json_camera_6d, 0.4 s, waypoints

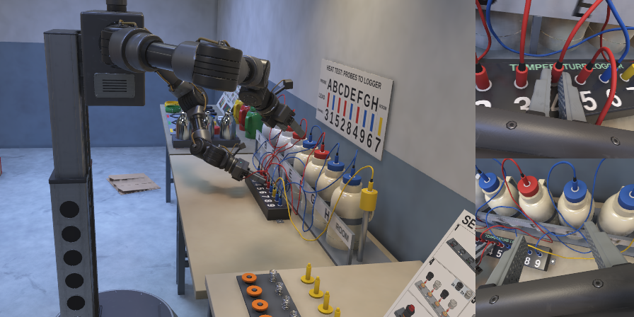R 168 -88 1439, 59 51 62, 57 28 -78, 70. L 97 84 1825, 89 45 2, -12 27 -95, 11. Base. Camera 1460, 5 -95 -31
{"right": {"position": [0.168, -0.088, 1.439], "rotation": [0.570, -0.812, 0.127, 0.568, 0.277, -0.775], "gripper": 0.070}, "left": {"position": [0.097, 0.084, 1.825], "rotation": [0.434, -0.850, -0.300, -0.121, 0.275, -0.954], "gripper": 0.011}, "base": [0.000, 0.000, 0.000]}

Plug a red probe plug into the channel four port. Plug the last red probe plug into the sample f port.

{"right": {"position": [0.168, -0.088, 1.440], "rotation": [0.571, -0.809, 0.138, 0.573, 0.273, -0.772], "gripper": 0.070}, "left": {"position": [0.099, 0.087, 1.826], "rotation": [0.445, -0.843, -0.302, -0.121, 0.277, -0.953], "gripper": 0.000}, "base": [0.000, 0.000, -0.001]}
